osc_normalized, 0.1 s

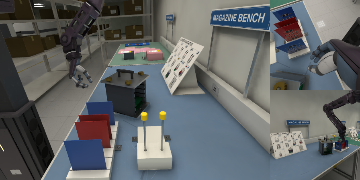R -41 -385 172, -7 -69 -72, -69 55 -47, 13, tips 13 27 104, 20 52 105, 5 52 105, -9 34 55, -18 33 50. Base. Camera -647 -610 415, 90 3 -43, 1 -100 -6

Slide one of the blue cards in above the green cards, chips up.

[-0.118, -0.055, -0.008, 0.144, 0.086, 0.195, 0.69, 0.000, 0.000, 0.000, 0.000, 0.000, 0.000, 0.000, 0.000, 0.000, 0.000, 0.000, 0.000, 0.000, 0.000, 0.000, 0.000, 0.000, 0.000]
